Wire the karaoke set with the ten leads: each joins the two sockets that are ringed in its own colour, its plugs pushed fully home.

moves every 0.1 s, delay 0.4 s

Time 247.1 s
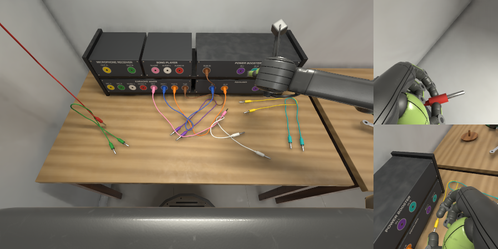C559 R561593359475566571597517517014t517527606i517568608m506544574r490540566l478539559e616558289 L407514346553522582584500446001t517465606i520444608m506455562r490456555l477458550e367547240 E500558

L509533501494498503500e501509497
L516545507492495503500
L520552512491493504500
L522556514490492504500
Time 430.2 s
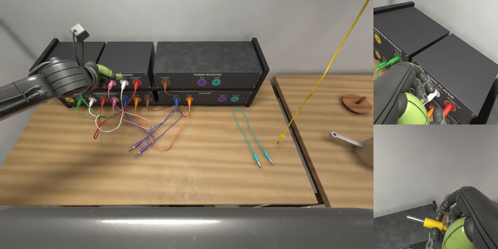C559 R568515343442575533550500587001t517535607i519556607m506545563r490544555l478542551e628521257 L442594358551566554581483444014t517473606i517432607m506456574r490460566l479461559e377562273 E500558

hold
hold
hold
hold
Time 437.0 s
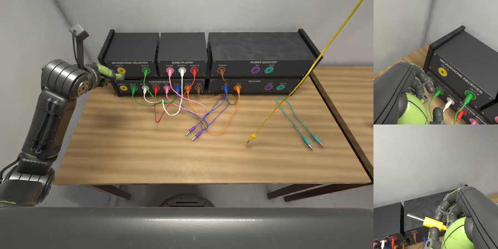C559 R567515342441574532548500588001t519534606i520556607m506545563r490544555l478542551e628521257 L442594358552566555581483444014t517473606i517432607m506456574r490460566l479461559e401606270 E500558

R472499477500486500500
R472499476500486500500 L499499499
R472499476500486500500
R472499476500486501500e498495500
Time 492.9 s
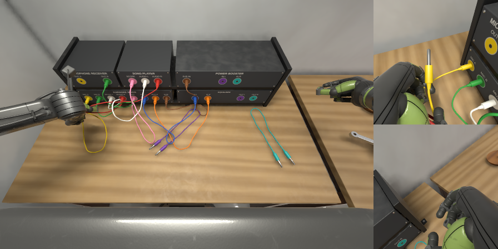C559 R608594344448565555581517556014t517526606i517567608m506543574r490540566l478539559e635547231 L406626342515585550599483500014t518473607i517433608m506456574r490460566l479461560e373559267 E500558

L512509487e503520497
L507506491e502513497
Le501506498
L501500499
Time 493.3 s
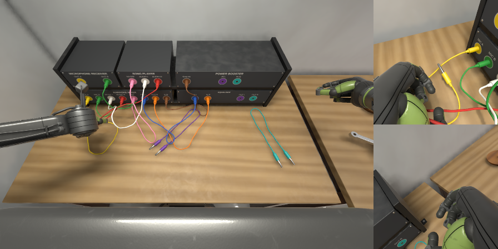C559 R608594344448565555581517556014t517526606i517567608m506543574r490540566l478539559e635547231 L415633333515585550599483499014t518473607i517433608m506456574r490460566l479461560e375563269 E500558

L500500499
hold
hold
Lt497502504
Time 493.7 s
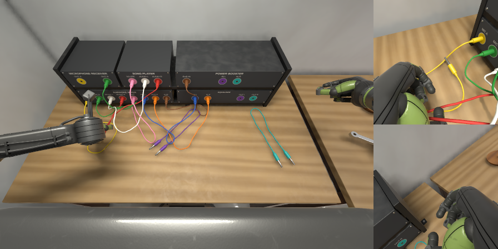C559 R608594344448565555581517556014t517526606i517567608m506543574r490540566l478539559e635547231 L419636329515585550599483499014t518473607i517433608m506456574r490460566l479461560e376569268 E500558

Lt489513513
Lt488517512
Lt489524508
Lt492527502
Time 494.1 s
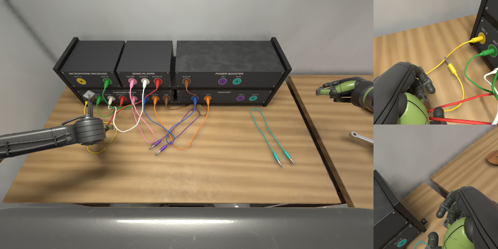C559 R608594344448565555581517556014t517526606i517567608m506543574r490540566l478539559e635547231 L419636329515585550599483499014t518473607i517433608m506456574r490460566l479461560e376569268 E500558

Lt495523500
Lt497517499
Lt498512498
Lt498510497
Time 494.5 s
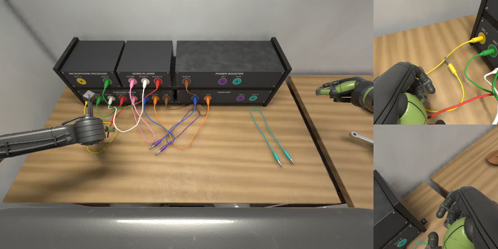C559 R608594344448565555581517556014t517526606i517567608m506543574r490540566l478539559e635547231 L419636329515585550599483499027t507487619i517433608m506456574r490460566l479461560e376569268 E500558

Lt499507497
hold
hold
hold
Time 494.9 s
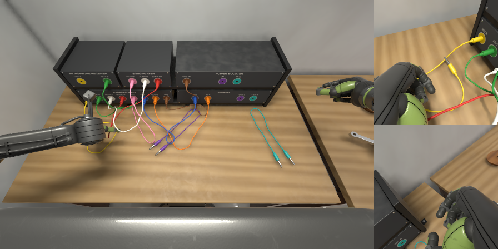C559 R608594344448565555581517556014t517526606i517567608m506543574r490540566l478539559e635547231 L419636329515585550599483499055t501515619i517433608m506456574r490460566l479461560e376569268 E500558

L497499499
L493499498
L487499497
L483498495
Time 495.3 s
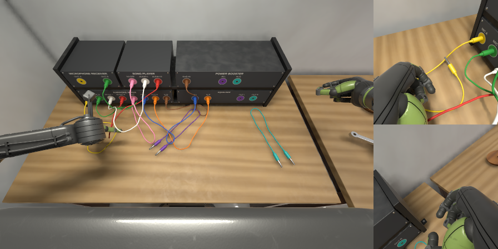C559 R608594344448565555581517556014t517526606i517567608m506543574r490540566l478539559e635547231 L419636329515585550599483499062t500522617i517433608m506456574r490460566l479461560e376569268 E500558

L480497495
L479496494
L478493494
L479490493
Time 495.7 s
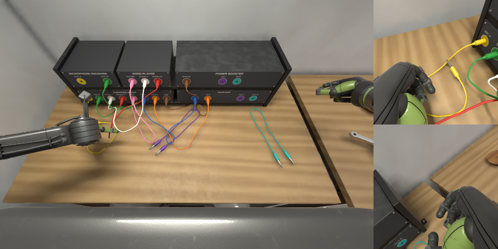C559 R608594344448565555581517556014t517526606i517567608m506543574r490540566l478539559e635547231 L415636328515585550599483499062t500522617i517433608m506456574r490460566l479461560e374568265 E500558

L479487492
L480486492
L480486493
L482487493
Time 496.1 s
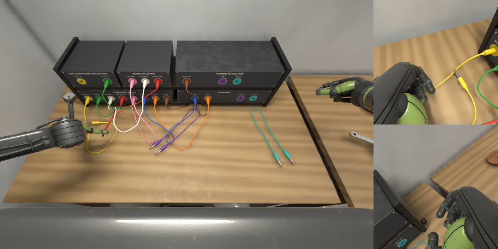C559 R608594344448565555581517556014t517526606i517567608m506543574r490540566l478539559e635547231 L407635326515585550599483499062t500522616i517433608m506456574r490460566l479461560e371563257 E500558

L487491495
L491494497
hold
L499499499
